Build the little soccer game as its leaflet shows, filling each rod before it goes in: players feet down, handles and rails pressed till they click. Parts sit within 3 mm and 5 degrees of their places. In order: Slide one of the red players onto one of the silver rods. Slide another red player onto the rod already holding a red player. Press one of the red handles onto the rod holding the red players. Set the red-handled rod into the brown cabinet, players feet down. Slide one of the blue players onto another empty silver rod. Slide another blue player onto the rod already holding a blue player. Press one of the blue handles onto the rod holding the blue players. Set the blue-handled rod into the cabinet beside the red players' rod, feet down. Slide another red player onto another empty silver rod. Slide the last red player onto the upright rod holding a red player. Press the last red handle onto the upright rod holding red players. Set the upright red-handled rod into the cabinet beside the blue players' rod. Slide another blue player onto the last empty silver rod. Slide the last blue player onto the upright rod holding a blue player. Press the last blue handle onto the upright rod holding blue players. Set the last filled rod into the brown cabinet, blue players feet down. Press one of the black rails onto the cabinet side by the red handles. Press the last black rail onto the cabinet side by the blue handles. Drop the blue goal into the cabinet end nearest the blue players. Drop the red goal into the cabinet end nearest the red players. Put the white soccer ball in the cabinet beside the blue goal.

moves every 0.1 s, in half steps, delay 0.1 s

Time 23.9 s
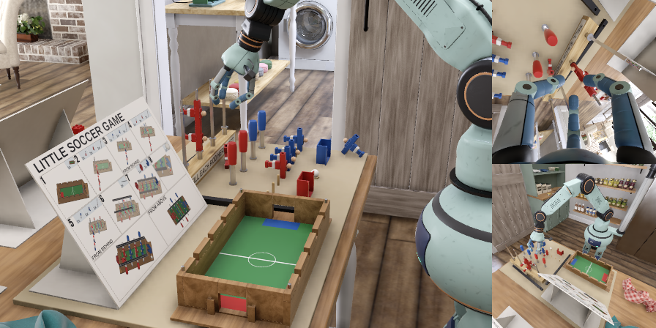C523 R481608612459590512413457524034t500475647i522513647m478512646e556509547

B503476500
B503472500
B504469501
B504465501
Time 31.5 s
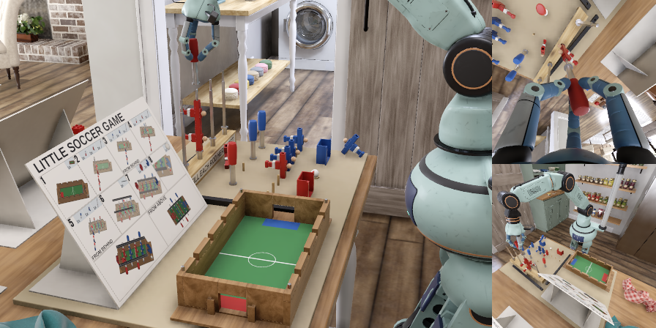C523 R463582621480598502403480514016t500485646i514509646m485508646e550509576

R500500500500500500500
hold
R502500500
R506504500501500502500
R509508498502500507500
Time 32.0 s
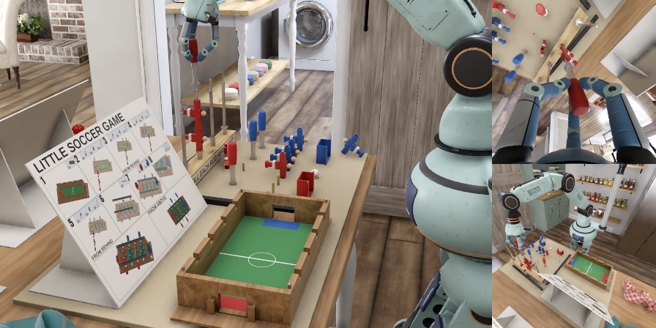C523 R463582621479598503403479514016t500485646i514509646m485508646e550508575

R507508498
R502508499
R500510500
R500510500i482488489m518491490
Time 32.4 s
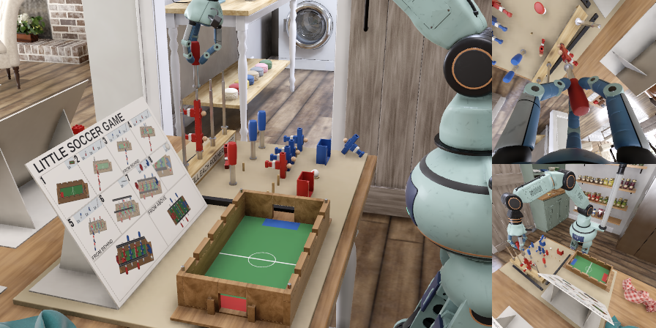C523 R464584621477597503404477514016t500485646i514509646m485508646e552507575

R500512500
R500514500
hold
hold
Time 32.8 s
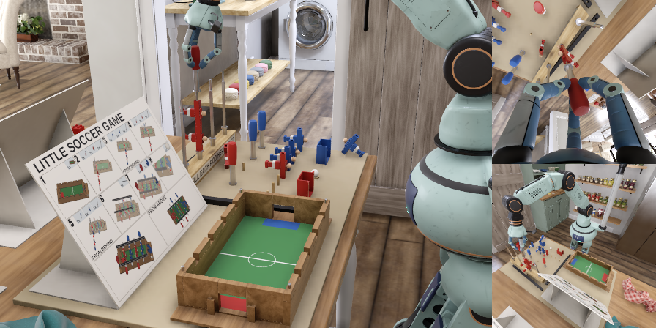C523 R464586621477597503404477514016t500485646i514508646m485509646e551507575

hold
R500510500t500517491i478487486m521489487
R500522502t500520489i475485483m524486484
R500528502t500521488i474485482m525486483
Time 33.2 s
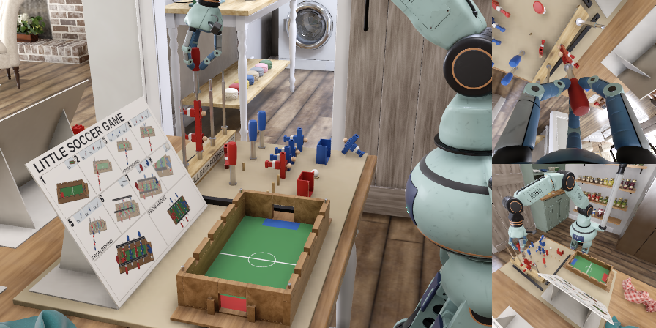C523 R464588621477597503404477514016t500485646i514508646m485509646e551508575

R500528500
R500526500
R500524500
R502526500t500523486i471482478m528484480
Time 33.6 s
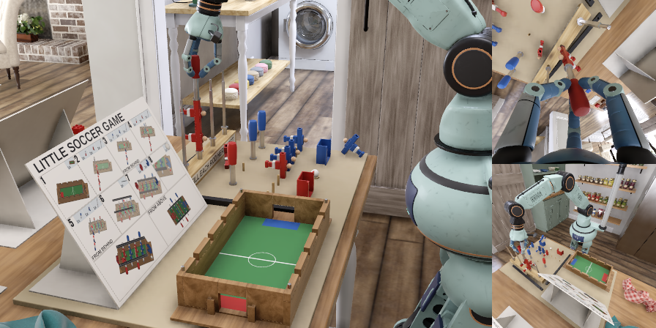C523 R464592621476597504404476514016t500486646i514509646m485509645e550509576

R502532500t500525485i468480475m530482477
R500530500t500527482i466479471m533480473
R498526500
R498516500
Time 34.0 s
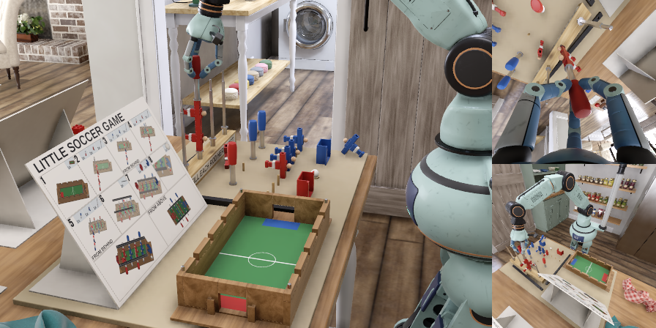C523 R464593621476597504404475514015t500488645i513510646m485510645e550509576

R498504501
R498490501
R498478501
R500478500t500525484i468481475m531482477
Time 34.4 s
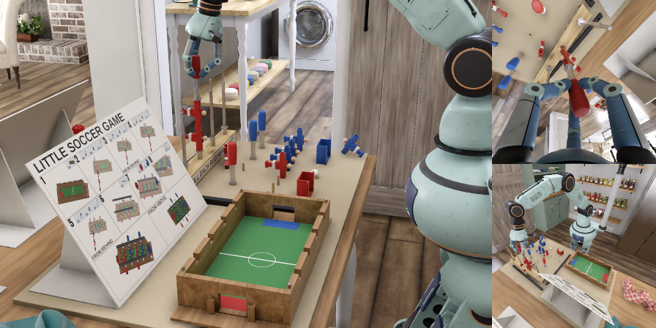C523 R464591622477597503404477514015t500487645i513509646m485509645e551509576

Rt500520489i474484482m525485484
R500498500i475485482
Rm525486484
hold
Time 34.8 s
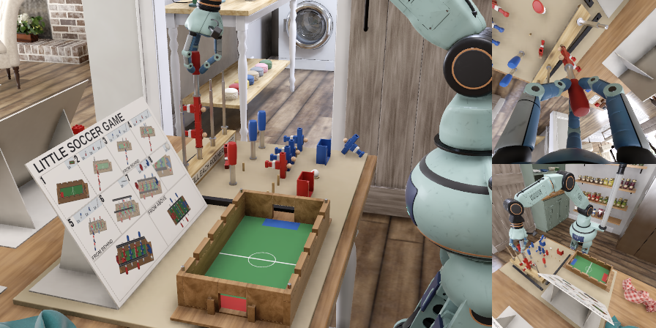C523 R464590621477597503404477514016t500486646i514509646m485509646e551508576

hold
R500502500
R500508500
R500512500
R500514500t500516492i480488488m519489489
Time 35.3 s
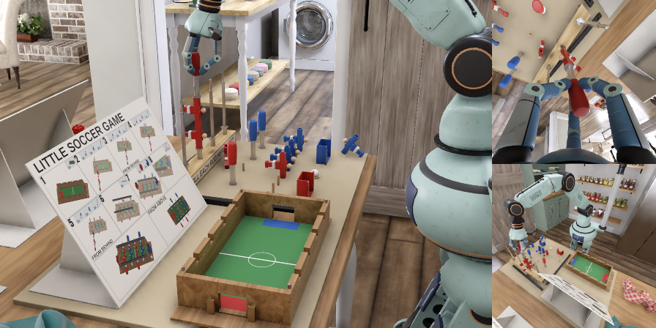C523 R464591621477597503404477514016t500486646i514509646m485509646e551508576

R500510500t500506498i493496497m507496497
R502504499t500499500i501500500m499500500
R507496498t500497500i502502500m497502500
R513488499t500495499i504502499m496502499
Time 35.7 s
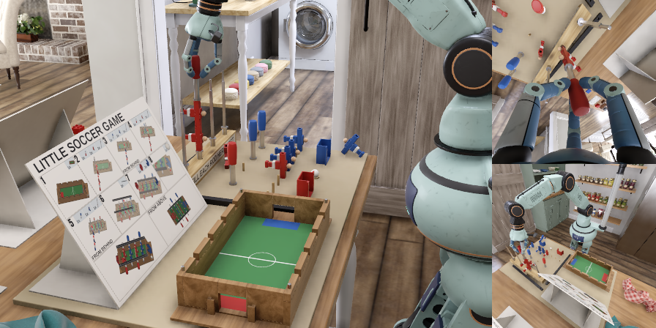C523 R464592621477597503404477514021t500484647i516510647m483510646e551508576

R523472498t500485500i511506500m489507500
R534460494502504500500t500492500i506503500m494503500
R539466491505516505500t500492501i506503501m495503501
R539478491507526512500t500498500i503501500
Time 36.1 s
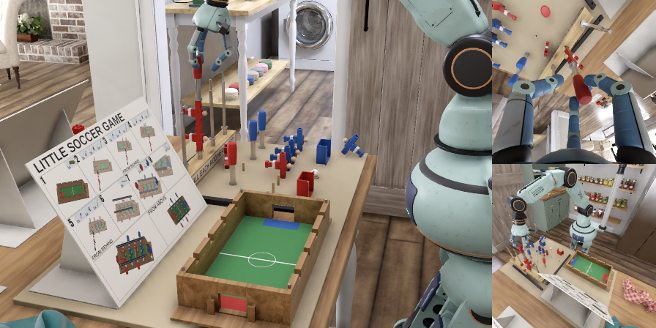C523 R470586621476597505404475516039t500473646i523514647m475514646e555503574

R537496491508536518500t500498500i502501500
R533510492509542523500
R526524494508542527500
R520530495507540529500
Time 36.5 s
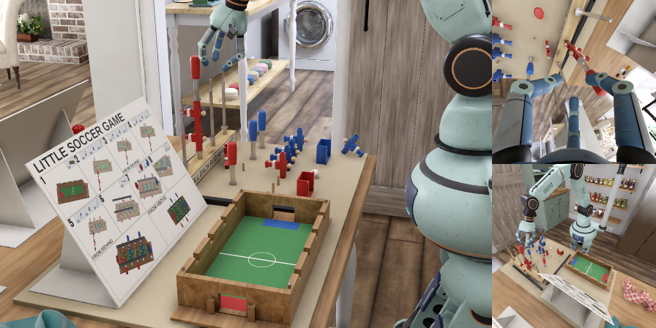C523 R477586619465592519417460539042t500471646i525515647m475515647e565493567

R515534498502538532500
R513538499499534535500
R510540501497534536500
R506540501493532537500
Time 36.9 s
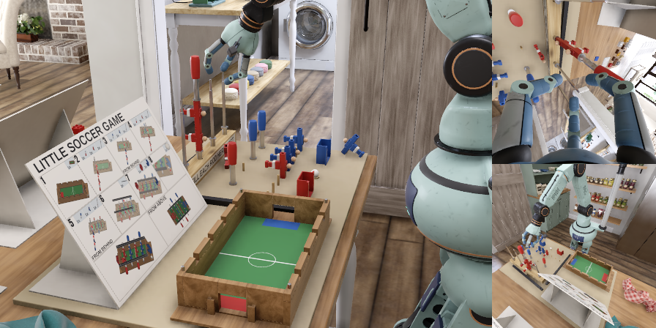C523 R479594619450581532443442559042t500471646i525515647m475515647e569490564

R502538500490528539500
R501540502485526542500
R500538500483524541500
R500538500479524542500
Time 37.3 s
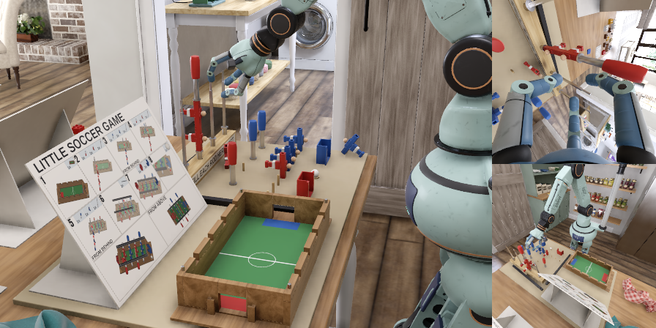C523 R479603620434566537479437575042t500471646i525515647m475515647e566493567

R498538501476522546500
R496538501474518545500
R496538501470516546500
R494538500468514545500
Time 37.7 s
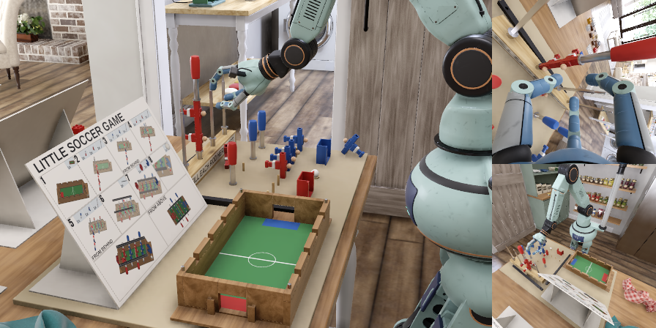C523 R478610620422551536507449586042t500471646i525515647m475515647e560499572

R492536500468510545500
R490536498465508547500
R490534498466506545500
R490530498469504542500
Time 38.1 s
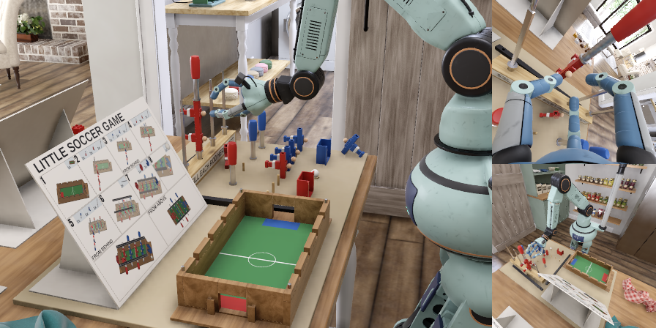C523 R476617619411532532527479594042t500471646i525515647m475515647e552512582

R492520498478500531500
R494512499484498521500
R498506500
hold
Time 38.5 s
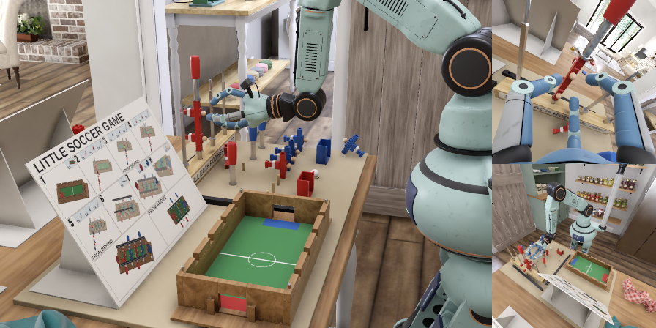C523 R475621619406518528529501596042t500471646i525515647m475515647e546524589

R500500500
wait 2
R493500502
R486502505
R475506508502502500500
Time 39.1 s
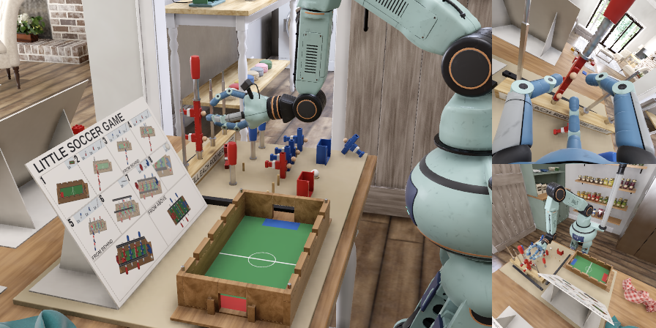C523 R474621619406518528529500596042t500471646i525515647m475515647e546524589

R466508510t500505500i496497500m504497500
R465508510
R468506511t500505500i496497500m504497500
R478504507t500505500i495497500m504498500
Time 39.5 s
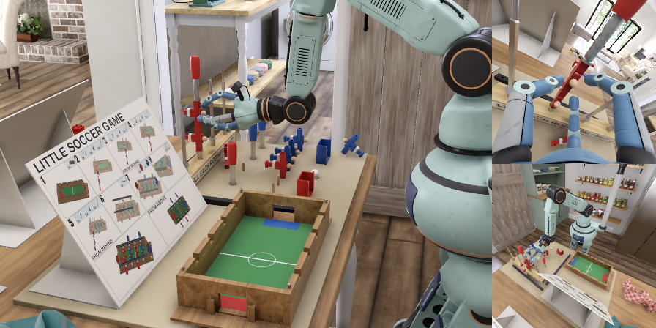C523 R468622621406517529530500596036t500475646i522513647m477513647e543527588

R486502505t500505500m504498500
Rt500505500i495498500m504498500
R498500500t500505500i495497500m504498500
Rt500505500i495497500m504498500
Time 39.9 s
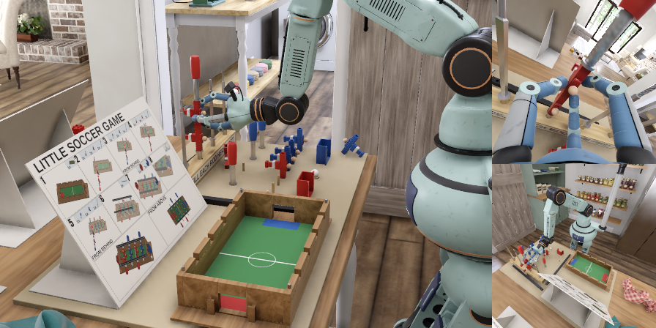C523 R464623622406517529530500595025t500481646i518510647m481511647e542529588

Rt500499500i499499500m505497500
Rt500499499
Rt500499499m505496499
Rm505496499
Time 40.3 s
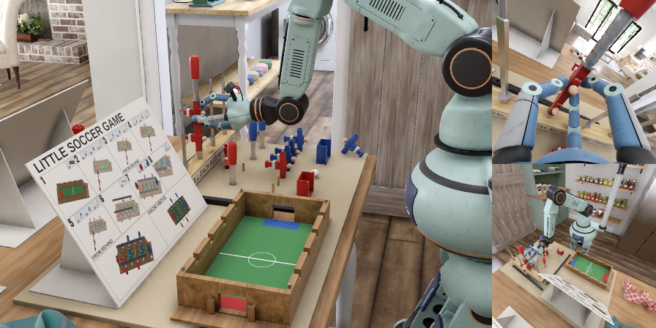C523 R464623622406517529530500595021t500481647i516509647m485509647e542529588

Rm505496499
Rm505497500
Rm505496500
Rt500501500m506496499
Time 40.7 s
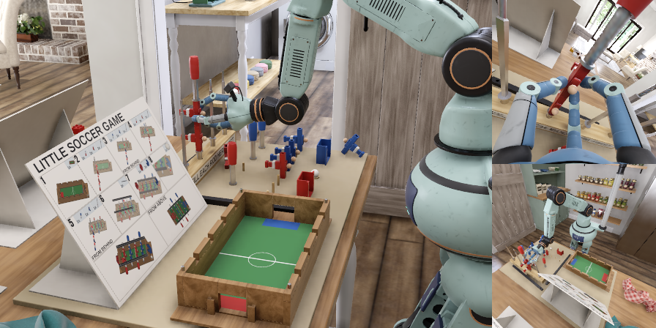C523 R464623622406517529530500595018t500480647i515509647m489507648e542529588

Rm507495499
Rt500506498i493496497m509494495
R500498500t500514493i483490490m517489487
R500490500t500521489i475486484m524484479
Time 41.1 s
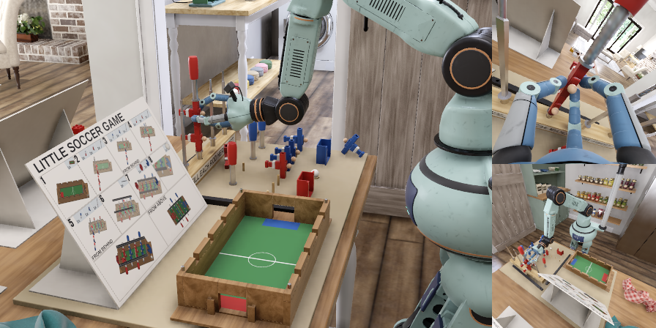C523 R464623622406517529530500595013t500480647i512507646m494506648e542528588

R500480500t500522488i480487485m522483480
R500464500i482488487m521484482
R500448500502500500500i481488486
R501438494502500499500m520484483
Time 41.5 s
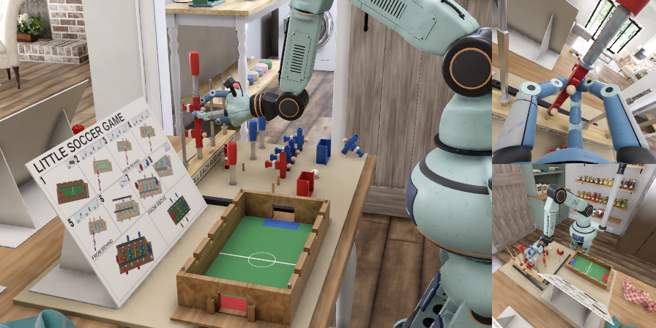C523 R464618622406517529530500595007t500481646i508505643m497505645e544525587

R503432486505498495500
R509434463514492487500
R516438438522486477500
R520444414531480469500
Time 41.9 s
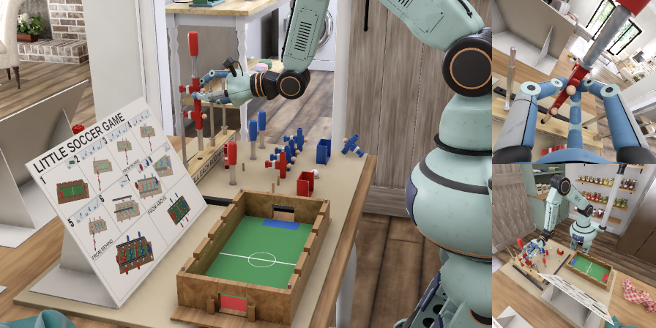C523 R466603617406521527526490596007t500481646i508505643m497505645e553507577

R524454399534476465500
R526468391534472465500
R526480389534468465500
R523490392535464468500m519483483
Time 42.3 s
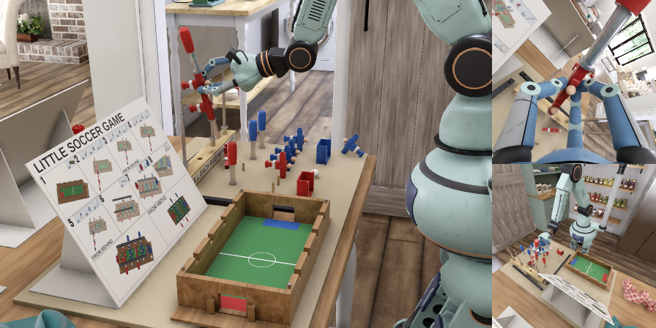C523 R470595597409536519506466594007t500481646i508505643m497505645e562495566

R523498392535462468500
R523504394533462469500
R522508398532460473500
R522512398532458473500m522484481
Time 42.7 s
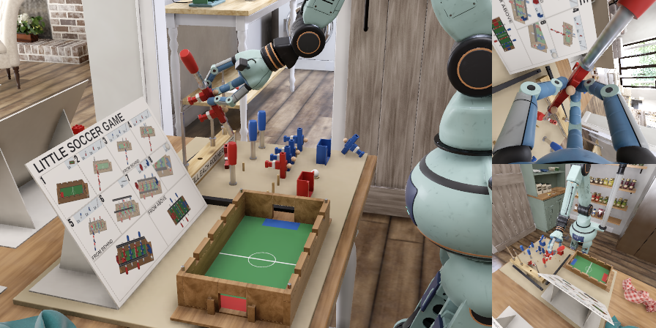C523 R476595574416553508473445579007t500481646i507505643m497505645e571487554

R521516402532458473500
R520518406531456475500
R520522406529454476500
R519524410528454478500
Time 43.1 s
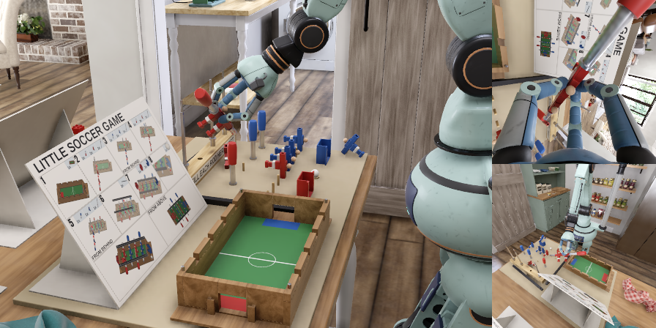C523 R481599552427568498441437550007t500481646i507505643m497505645e575484547

R518524412528454478500
R518526414528454478500
R518528412528452480500
R518532414528452480500
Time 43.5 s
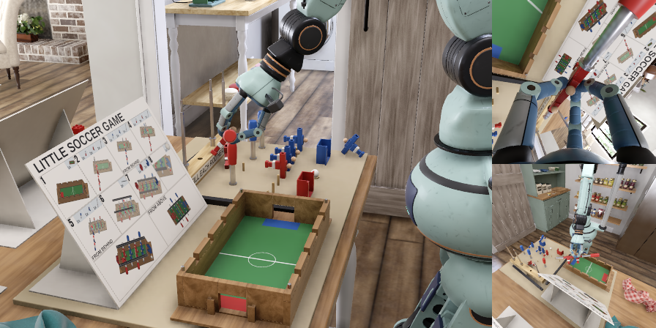C523 R486605531442581492418443507007t500481646i507505643m497505645e574484540

R518534414528452480500
R518536414527452482500
R519538416525452482500
R518538420525452482500
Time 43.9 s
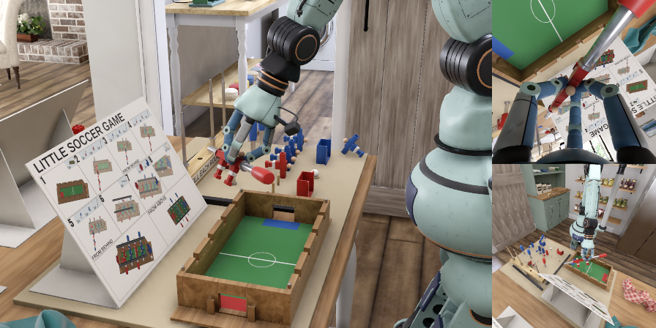C523 R489611515456589492415455471007t500481646i507505643m497505645e569487534

R519540418525450482500
R518540422525452484500
R517542424525452484500
R515546425527452484500
